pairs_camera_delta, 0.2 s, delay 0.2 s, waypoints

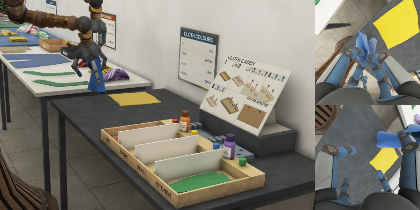R -356 -183 2271, 2 75 66, 90 -30 32, 99, tips 0 -59 179, 116 0 177, 0 59 179, -117 0 176. L -354 -311 2435, -4 96 29, 83 -13 54, 0, tips 0 6 176, 24 0 180, 0 -11 177, -20 0 179. Base. Camera 1521, 3 -96 -29

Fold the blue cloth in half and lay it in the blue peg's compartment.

R: position x=+4 y=+2 z=+0 rotation rx=+4.3 ry=+3.0 rz=+1.0 grip=+1 thumb thumb_x=+0 thumb_y=+0 thumb_z=+0 index index_x=+8 index_y=+0 index_z=-4 middle middle_x=+0 middle_y=+0 middle_z=+0 ring ring_x=-7 ring_y=+0 ring_z=-4 | L: position x=+10 y=-9 z=-3 rotation rx=-0.1 ry=+1.4 rz=+0.4 thumb thumb_x=+0 thumb_y=-9 thumb_z=-6 index index_x=-3 index_y=-1 index_z=-1 middle middle_x=+0 middle_y=+14 middle_z=-9 ring ring_x=+0 ring_y=+0 ring_z=+0 | base forward=+0 left=+0 turn_left=+0.0
